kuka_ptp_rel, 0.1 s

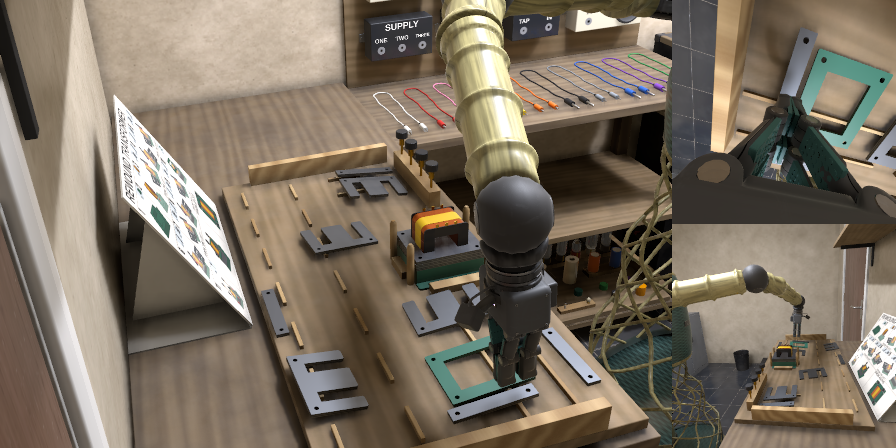R joints 101 -2 64 65 117 73 72, 820 213 81, -9 2 -100, -23 -97 0, 0. Torso joints 621. Camera 1353 738 728, -41 -76 -51, -86 50 -5

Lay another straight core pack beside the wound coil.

PTP_REL {A1 -0.32, A2 0.35, A3 -0.10, A4 0.55, A5 -0.32, A6 -1.08, A7 0.52}
GRIP(0.3)
